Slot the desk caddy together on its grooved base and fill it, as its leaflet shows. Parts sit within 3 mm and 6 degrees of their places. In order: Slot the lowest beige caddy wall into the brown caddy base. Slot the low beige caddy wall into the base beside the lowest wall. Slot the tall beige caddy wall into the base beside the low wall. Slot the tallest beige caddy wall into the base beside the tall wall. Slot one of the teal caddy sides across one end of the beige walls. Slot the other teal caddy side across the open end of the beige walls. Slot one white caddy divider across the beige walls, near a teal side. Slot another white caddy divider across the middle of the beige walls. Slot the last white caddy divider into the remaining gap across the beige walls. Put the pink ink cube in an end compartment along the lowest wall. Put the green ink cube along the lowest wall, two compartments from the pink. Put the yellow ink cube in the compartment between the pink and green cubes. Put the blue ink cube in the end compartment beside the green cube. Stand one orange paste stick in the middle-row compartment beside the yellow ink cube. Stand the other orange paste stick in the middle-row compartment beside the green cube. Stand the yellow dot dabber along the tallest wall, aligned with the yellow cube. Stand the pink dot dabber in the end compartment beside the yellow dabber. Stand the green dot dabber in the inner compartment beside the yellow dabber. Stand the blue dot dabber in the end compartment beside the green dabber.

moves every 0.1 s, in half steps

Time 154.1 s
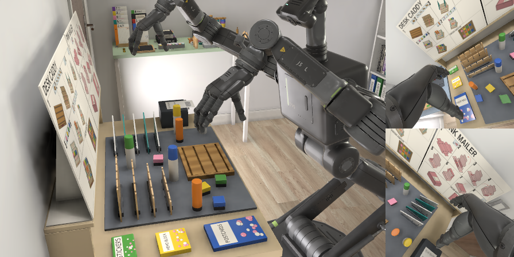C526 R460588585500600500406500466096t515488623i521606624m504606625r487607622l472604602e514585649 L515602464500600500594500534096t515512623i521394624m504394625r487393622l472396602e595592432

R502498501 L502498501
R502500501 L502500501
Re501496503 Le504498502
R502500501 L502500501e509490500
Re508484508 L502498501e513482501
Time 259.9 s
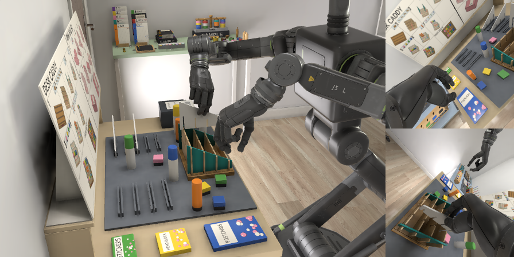C526 R504627538482597487524492403000t515539624i524553625m506553625r490543555l478542550e523606638 L522612450500600500600500494014t515468625i523438625m506439626r490460566l479461559e617582417

R503520503
R501526503
R501528503
R501530503
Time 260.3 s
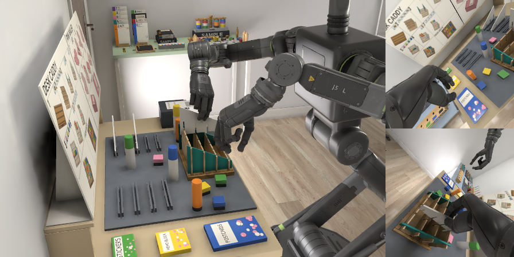C526 R505633538482597487524492403000t515539624i524553625m506553625r490543555l478542550e524609639 L523612450500600500600500494014t515468625i523438625m506439626r490460566l479461559e617582417

R501528503
R502526501
R501522503
R503518503
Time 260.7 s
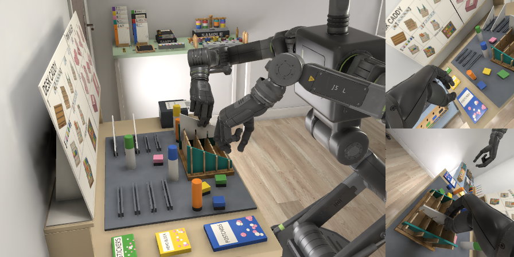C526 R505638538482597487524492403000t515539624i524553625m506553625r490543555l478542550e525612639 L523612450500600500600500494014t515468625i523438625m506439626r490460566l479461559e617582417

R501514503
R502512501
R501508503
hold
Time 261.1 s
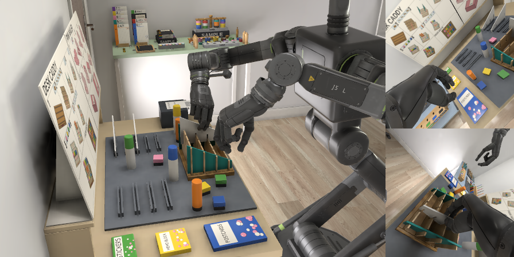C526 R505641538482597487524492403000t515539624i524553625m506553625r490543555l478542550e526613639 L523612450500600500600500494014t515468625i523438625m506439626r490460566l479461559e617582417

hold
hold
R501500503
R501506503500502500500
R501512503
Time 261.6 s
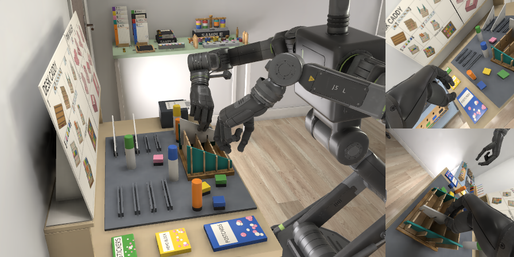C526 R505642538482597487523492403000t515539624i524553625m506553625r490543555l478542550e526614639 L523612450500600500600500494014t515468625i523438625m506439626r490460566l479461559e617582417

R501516503
R501518503t502515495i498491496
R501518503
R501518503
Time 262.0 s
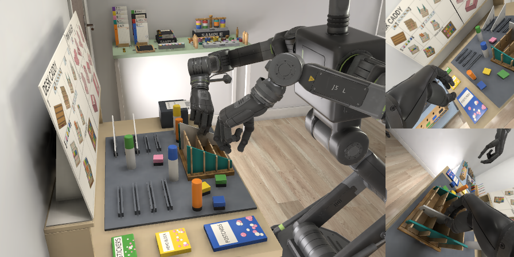C526 R504646538482597487523492403000t515539624i524553625m506553625r490543555l478542550e527616640 L523612450500600500600500494014t515468625i523438625m506439626r490460566l479461559e617582417

R501518503
R501518503
R501518503
R503516503
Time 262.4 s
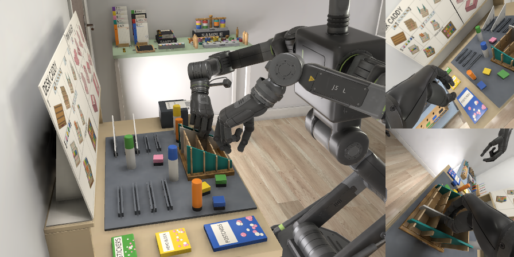C526 R504650538482597487523492403000t515539624i524553625m506553625r490543555l478542550e528617640 L523612450500600500600500494014t515468625i523438625m506439626r490460566l479461559e617582417

R503514503
R501508503
hold
hold
R501496503t501511496i498493497m500494497
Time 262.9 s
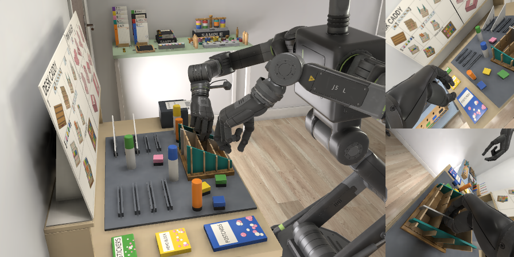C526 R505651538481597487523492403000t515539624i524553625m506553625r490543555l478542550e528618640 L523612450499600500600501494014t515468625i523438625m506439626r490460566l479461559e617582417

R501494503t500504499i499498499m500498499
Rt500499500i500501500m500501500
Rt500499500i500501500
Rt500498500i500501500m500502500
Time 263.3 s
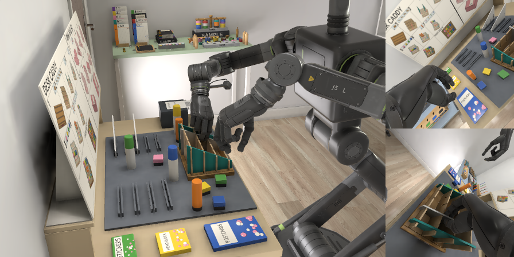C526 R504651538482597487523492403003t515537624i523555625m506555626r490543555l478542550e528618640 L522612450500600500600500494014t515468625i523438625m506439626r490460566l479461559e617582417

Rt500498500i500502500m500502500
Rt500495500i500505500m500506500r500499501l500499501
Rt500496500i500505500r500499502l501497503
R502490501r500500505l500499504
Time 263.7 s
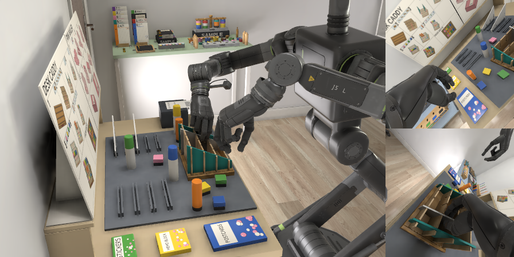C526 R504651538481597487523492403012t515533624i523560625m506560626r490542557l478540553e528618640 L523612450500600500600500494014t515468625i523438625m506439626r490460566l479461559e617582417

R502476501i500502500r500499504l501499503
R501462503500502500500r500498507l501500505
R501454503500504500500r500499505e490474502
R501454503500508500500r500500504l500500504
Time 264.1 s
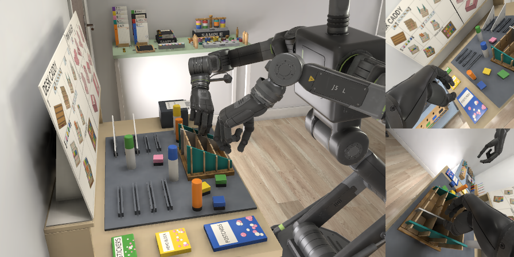C526 R504644538481597487522492403014t515532624i523561625m506561626r490540565l479539558e527615640 L523612450500600500600500494014t515468625i523438625m506439626r490460566l479461559e617582417

R501458503500510500500r500500502l500500502
R496464505500514500500
R488466508500518500500
R470470513500526500500
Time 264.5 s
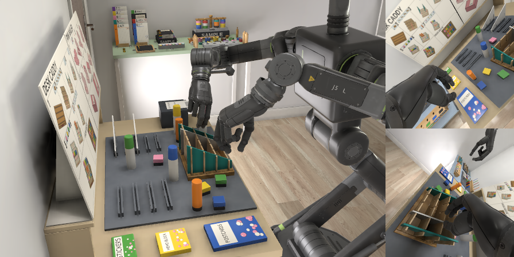C526 R503637539480597490511492401014t515532624i523561625m506561626r490540566l478539559e526611640 L523612450500600500600500494014t515468625i523438625m506439626r490460566l479461559e617582417

R451476518500532500500
R440484522498538499500
R438488523499540502500
R442494523499540502500
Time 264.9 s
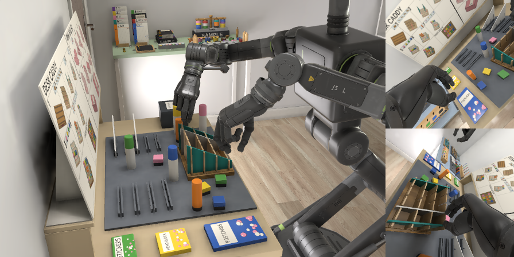C526 R491634543478597495485491401014t515532624i523561625m506561626r490540566l478539559e525609641 L522612450500600500600500494014t515468625i523438625m506439626r490460566l479461559e617582417

R445496520499540502500
R445498520500542500500
R445498520500540500500
R447498520500540500500
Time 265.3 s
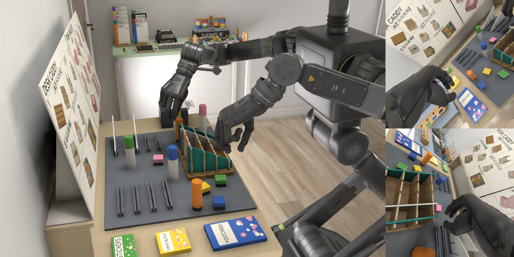C526 R480634547478598501459491409014t515532624i523561625m506561626r490540566l478539559e525608640 L523612450500600500600500494014t515468625i523438625m506439626r490460566l479461559e617582417

R448498519499540502500
R450498519501540503500
R448498519501540503500e490490483
R448498519500540500500
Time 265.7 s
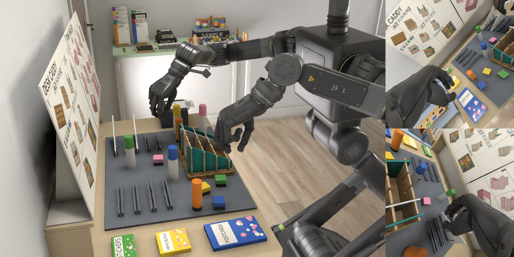C526 R469634551478597507436491424014t515532624i523561625m506561626r490540566l478539559e523608637 L522612450500600500600500494014t515468625i523438625m506439626r490460566l479461559e617582417

R445496520500540500500
R445498521500542500500
R443498521499542502500
R441502520499540502500
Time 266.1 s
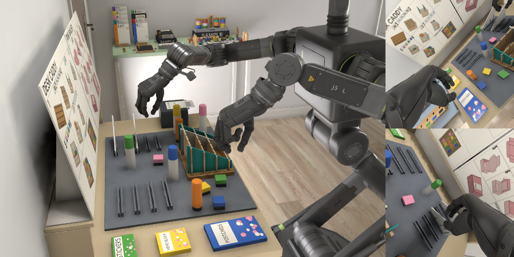C526 R458634554482598512417491445014t515532624i523561625m506561626r490540566l478539559e521606632 L522612450500600500600500494014t515468625i523438625m506439626r490460566l479461559e617582417

R438504523502540501500
R442512523502538501500
R447522520500536500500
R463526514499528502500
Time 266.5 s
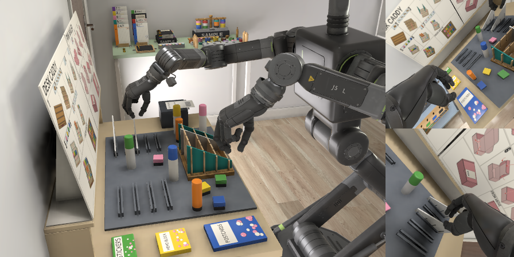C526 R447638558486598517406492468014t515532624i523561625m506561626r490540566l478539559e519606625 L522612450500600500600500494014t515468625i523438625m506439626r490460566l479461559e617582417

R481524509499518502500
R496526505501512503500
R501536503500512500500
R502540501500510500500
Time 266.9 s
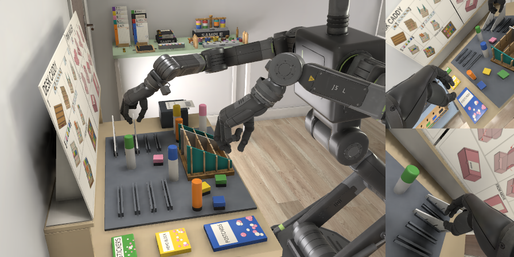C526 R445644559487598518403492477014t515532624i523561625m506561626r490540566l478539559e519609622 L523612450499600500600501494014t515468625i523438625m506439626r490460566l479461559e617582417

R502534501e502510495
R502522501
hold
hold
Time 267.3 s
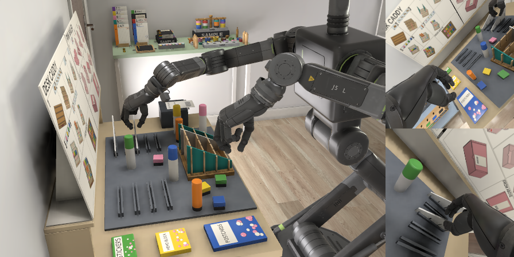C526 R445648559487597518403492478014t515532624i523561625m506561626r490540566l478539559e520610621 L523612450500600500600500494014t515468625i523438625m506439626r490460566l479461559e617582417

hold
R501510503
R501522503
R501532503
R501528503t500502500i500498500m500496499
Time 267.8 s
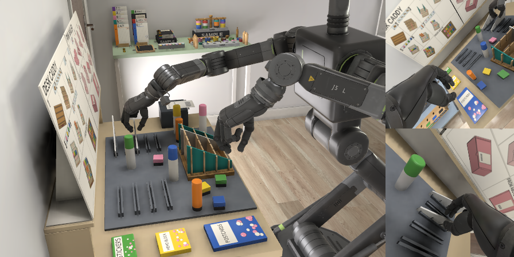C526 R445652559487597518403491478014t515532624i523561625m506561626r490540566l478539559e520612621 L523612450500600500600500494014t515468625i523438625m506439626r490460566l479461559e617582417

R502520501t500504500i500496500m500494499
R501510503t500504500i500496500m500495500
Rt500504500i500496500m500496500
Rt500504500i500496500m500495500
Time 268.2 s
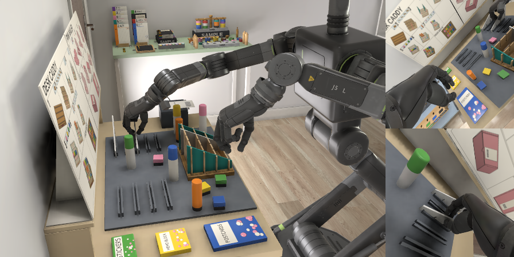C526 R445655559487597518403491478004t515537624i523557625m506555625r490540566l478539559e521614621 L523612450500600500600500494014t515468625i523438625m506439626r490460566l479461559e617582417

Rt500504500i500495500m500495500
Rt500499500i500495500m500501500
Rt501504498i500499499m500498498
Rt501512496i499497498m499495497r500500498l501500498
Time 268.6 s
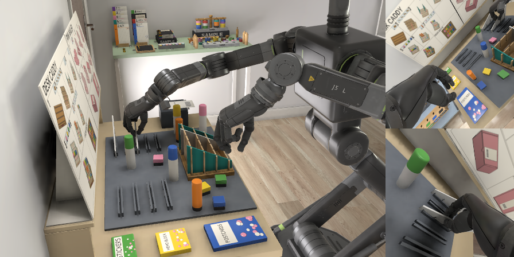C526 R445655559487597518403491478002t515536624i524553626m507554625r490540566l478539559e521614621 L523612450500600500600500494014t515468625i523438625m506439626r490460566l479461559e617582417

Rt502518493i498495497m499492496r500500497
Rt502517494i498493497m499492496r500500497l501500497
Rr500500497
Rm499491496r500500497l501500498
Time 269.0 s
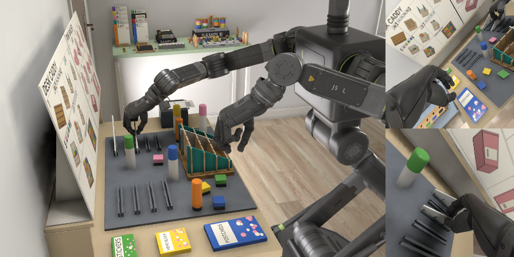C526 R445655559487597518403491478000t515539624i523553625m506553625r490540562l479539556e521614621 L522612450500600500600500494014t515468625i523438625m506439626r490460566l479461559e617582417

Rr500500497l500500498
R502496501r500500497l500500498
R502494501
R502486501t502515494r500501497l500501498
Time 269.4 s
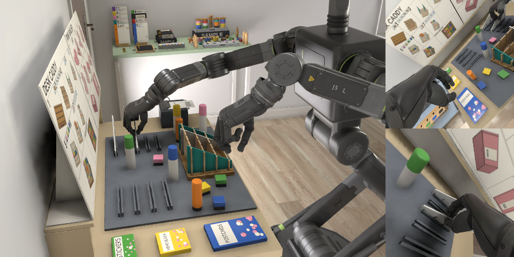C526 R445655559487597519403491478000t515539624i523553625m505553625r490540559l479539554e521614621 L522612450500600500600500494014t515468625i523438625m506439626r490460566l479461559e617582417

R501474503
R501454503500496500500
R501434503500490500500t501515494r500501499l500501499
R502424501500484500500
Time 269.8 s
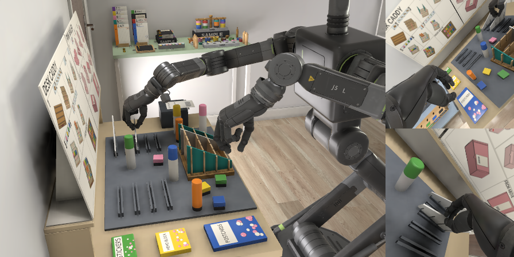C526 R445648559487597518403492475000t515539624i523554625m505553625r490541557l478541552e520611622 L522612450500600500600500494014t515468625i523438625m506439626r490460566l479461559e617582417

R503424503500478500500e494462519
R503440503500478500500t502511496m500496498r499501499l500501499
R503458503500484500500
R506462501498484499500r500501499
